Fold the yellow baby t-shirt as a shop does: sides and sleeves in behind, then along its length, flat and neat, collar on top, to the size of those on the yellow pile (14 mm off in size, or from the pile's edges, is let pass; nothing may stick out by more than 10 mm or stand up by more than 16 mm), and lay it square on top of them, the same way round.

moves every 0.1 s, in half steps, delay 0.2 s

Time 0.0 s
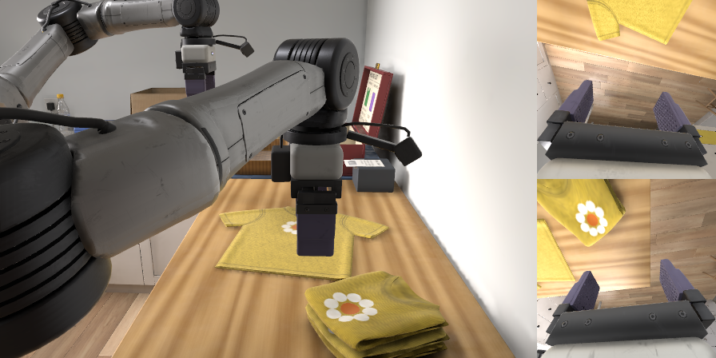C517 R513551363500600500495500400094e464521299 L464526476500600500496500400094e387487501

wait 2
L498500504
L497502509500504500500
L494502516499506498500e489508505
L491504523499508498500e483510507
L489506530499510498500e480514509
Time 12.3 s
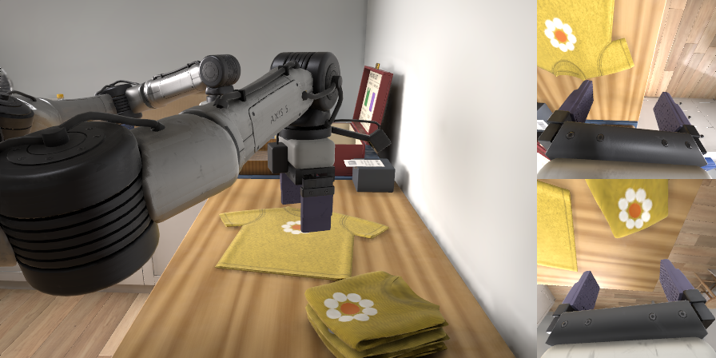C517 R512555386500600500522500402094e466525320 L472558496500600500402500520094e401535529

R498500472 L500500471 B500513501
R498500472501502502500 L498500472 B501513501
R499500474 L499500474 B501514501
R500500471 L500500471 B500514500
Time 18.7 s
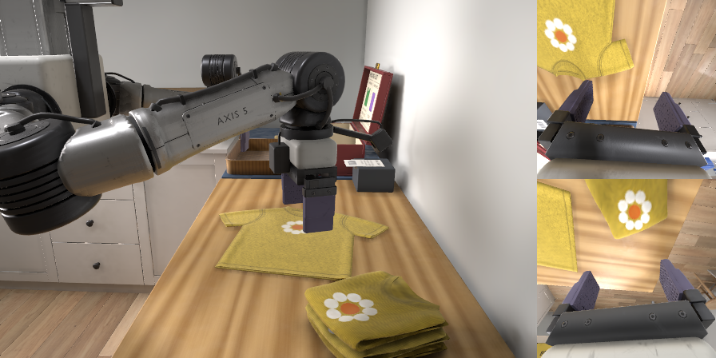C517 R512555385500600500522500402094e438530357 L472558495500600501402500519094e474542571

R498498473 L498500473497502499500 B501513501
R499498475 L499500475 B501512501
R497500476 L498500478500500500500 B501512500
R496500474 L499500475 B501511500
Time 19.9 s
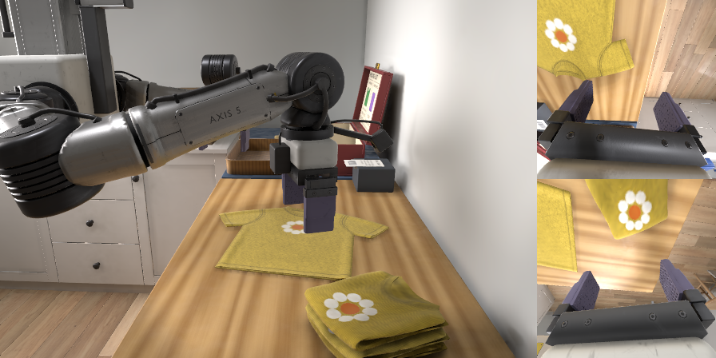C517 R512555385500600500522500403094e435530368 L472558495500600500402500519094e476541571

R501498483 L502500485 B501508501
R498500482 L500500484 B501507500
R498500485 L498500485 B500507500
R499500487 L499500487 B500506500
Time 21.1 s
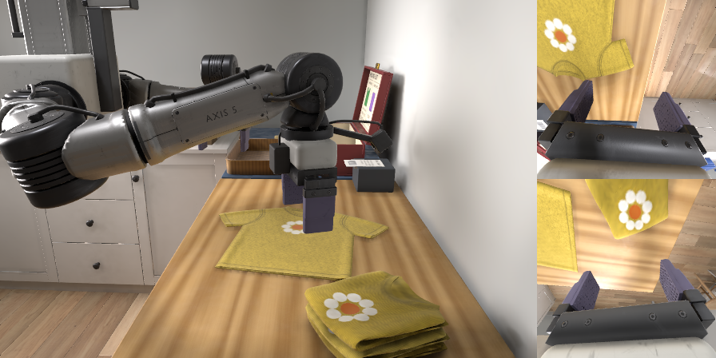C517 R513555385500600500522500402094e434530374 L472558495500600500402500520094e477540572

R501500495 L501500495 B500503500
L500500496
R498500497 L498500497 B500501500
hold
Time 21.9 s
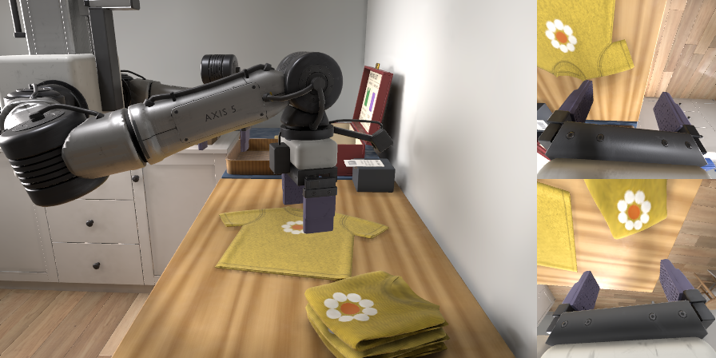C517 R513555385500600500522500402094e434530375 L472558495500600500402500520094e477540571

hold
E493501
E472502
E440504
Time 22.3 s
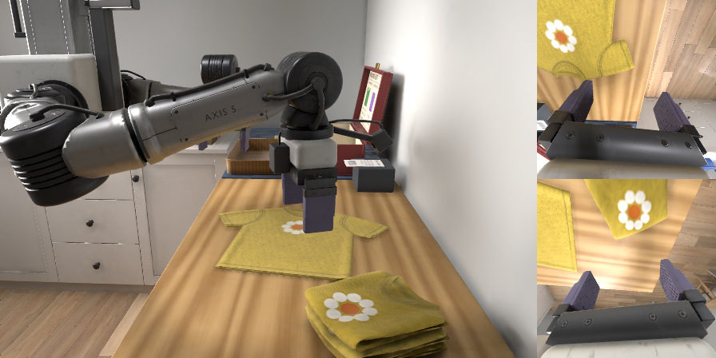C517 R513555385500600500522500402094e434530375 L472558495500600500402500520094e477540571

E406507
E377509
E359511
E353511
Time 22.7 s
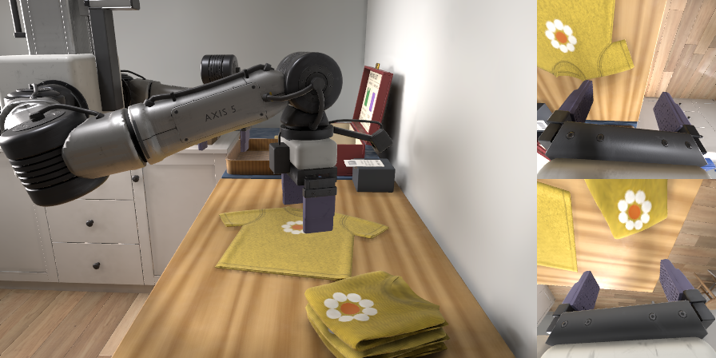C517 R513555385500600500522500402094e434530375 L472558495500600500402500520094e477540571

E361510
E381509
E413507
hold
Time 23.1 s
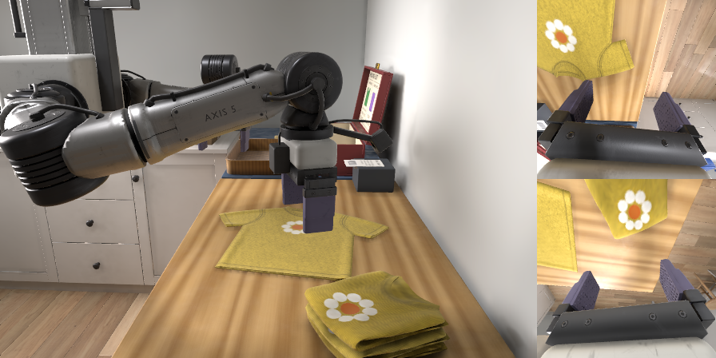C517 R513555385500600500522500402094e434530375 L472558495500600500402500520094e477540571

hold
hold
hold
hold
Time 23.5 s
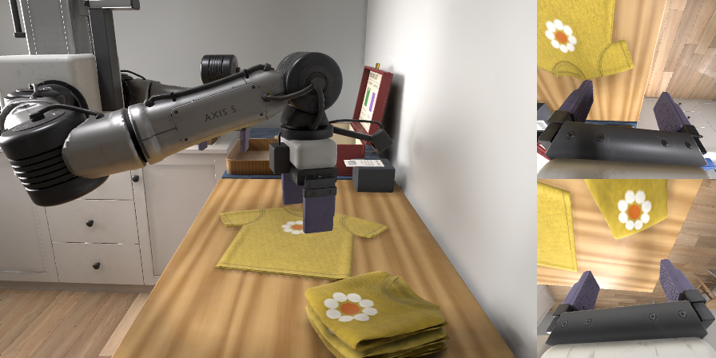C517 R513555385500600500522500402094e434530375 L472558495500600500402500520094e477540571

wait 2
R498502504500498500500 L500502500e500496502
R495502508500496500497 L500506500500500500497e500490506
R493504511500494500500 L500508500e501484510
R491504513500492500494 L500510500500500500495e503482510
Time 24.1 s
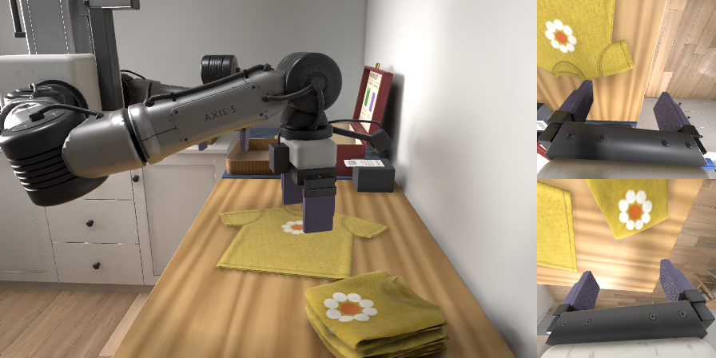C517 R512555386500600500523500403094e434530375 L472558495500600500402500520094e477539572

R489506517500488500500 L500512502e501486510
R487508521500486500496 L500514504500500500496e501490510
R486508527500484500500 L500516502e501486508
R482518531500482502494 L500526502500500500495e501492508
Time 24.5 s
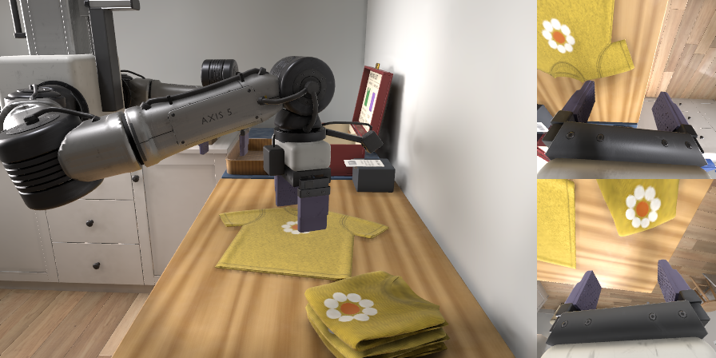C517 R510556389501600500531500405084e432530374 L472560495500600500402500520085e478535574

R477514538500480500500 L500522502e501484510
R475518540500476500494 L500528502500500500493e499484512
R471526544500472500500e483508493 L500532504e501498510
R469528550502470500492e483510493 L500534504500500500493e501508510
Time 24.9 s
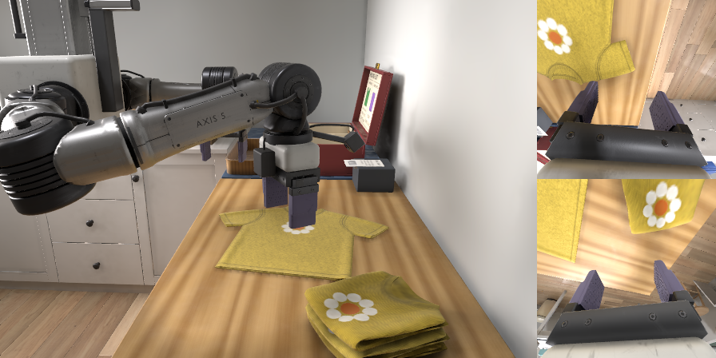C517 R505560396500600499544499410072e429532373 L472566496500600500402500520073e478533576

R466536554500468502500 L500542506
R464532559500466502493 L500538504500502500493
R464538559500464500500 L500542504
R464542559502464500493 L500542504500500500493
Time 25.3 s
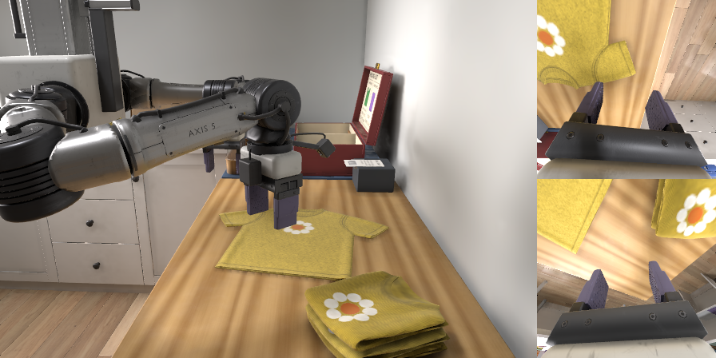C517 R499567408500600499564500423057e427534372 L472574497500600500402500520059e478536578

R462546559502464500500 L500542504
R464548559500466502495 L500542504500500500494
R466550556500466500500 L500540504
R470550554500468500495 L500536504500500500495
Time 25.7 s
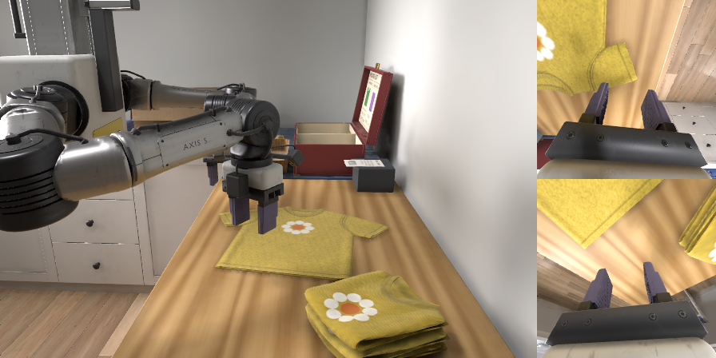C517 R491576420500600500582500442045e426537371 L472583497500600500402500520046e477542579

R469548548500472500500 L500532504
R473544544502474500497 L500530504498500500496
R477540538502478500500 L500528504
R480538533500480502500 L500524502
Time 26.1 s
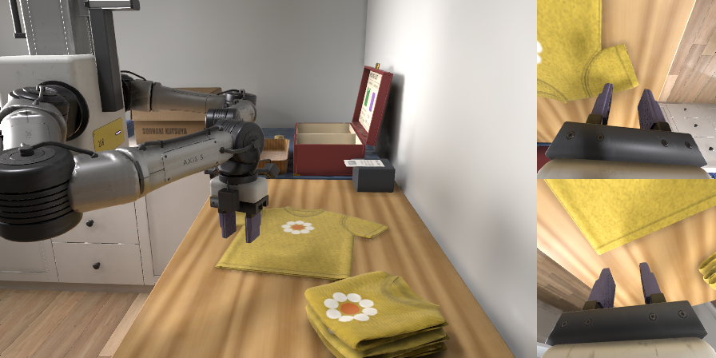C517 R485586430501600500592500461037e427541372 L472590498500600500402500520037e476546580

R484532527500484502500 L502520502
R486526523500486500496 L502516502500500500496
R487522519500488500500 L500512502
R491518515500490500500 L498510500
